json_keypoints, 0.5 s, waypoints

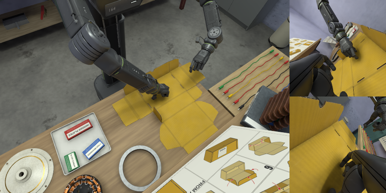R 488 -13 3, 17 0 -98, 5 100 1, 34, tips 13 7 92, 13 71 93, 5 37 62, -9 34 56, -18 33 50. L 497 184 94, 26 -33 -91, -19 90 -38, 34, tips 13 -8 92, 13 -71 93, 5 -37 62, -8 -34 55, -18 -33 50. Base. Camera 762 -368 778, -36 32 -88, 57 82 6
{"right": {"points": [467.5, -12.5, 121.2, 487.0, -39.7, 2.8, 489.5, 14.2, 3.2], "thumb": [12.6, 7.3, 92.1], "index": [12.7, 71.1, 92.8], "middle": [5.3, 36.5, 61.9], "ring": [-8.5, 33.5, 56.0], "little": [-18.2, 33.1, 50.0]}, "left": {"points": [465.7, 224.3, 203.1, 491.4, 208.7, 83.9, 501.6, 160.2, 104.5], "thumb": [12.5, -7.6, 92.4], "index": [12.8, -71.1, 93.1], "middle": [5.2, -36.6, 62.4], "ring": [-8.1, -33.6, 55.4], "little": [-18.2, -32.8, 50.1]}, "base": [0.0, 0.0, 0.000]}

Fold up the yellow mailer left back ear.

{"right": {"points": [467.0, -12.1, 108.8, 486.0, -39.4, -9.4, 488.5, 12.8, -9.5], "thumb": [17.2, 9.8, 94.4], "index": [13.7, 73.2, 96.8], "ring": [-8.6, 33.6, 56.2], "little": [-18.0, 33.1, 50.0]}, "left": {"points": [538.6, 238.7, 140.1, 578.7, 214.2, 26.5, 569.4, 165.0, 46.6], "thumb": [12.3, -7.6, 92.3], "index": [12.8, -70.6, 93.1], "ring": [-8.2, -33.9, 55.7], "little": [-18.0, -32.8, 50.1]}, "base": [0.0, 0.1, 0.000]}
